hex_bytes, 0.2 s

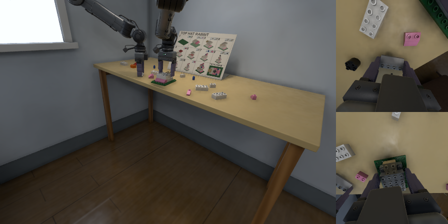R 3 239 955, 0 100 -1, 85 0 -53, 71. L -160 263 1041, 0 100 0, -5 0 -100, 62. Base. Camera 1026, 2 46 89, 100 -5 0

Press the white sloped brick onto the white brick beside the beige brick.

7FD8147768008008002D180E80C76380080080070C800800800
